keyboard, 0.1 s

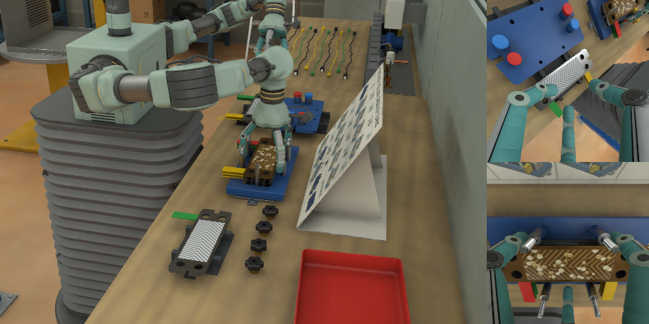R 75 636 1277, 0 100 0, -68 0 -73, 122, tips 0 -69 146, 60 35 147, -59 34 147. L 86 524 1703, -12 85 -51, -19 -53 -83, 45, tips 0 43 146, 22 -12 147, -21 -10 146. Base. Camera 692, 1 46 89, 100 -1 0

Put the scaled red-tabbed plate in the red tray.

R> x1 L> x1
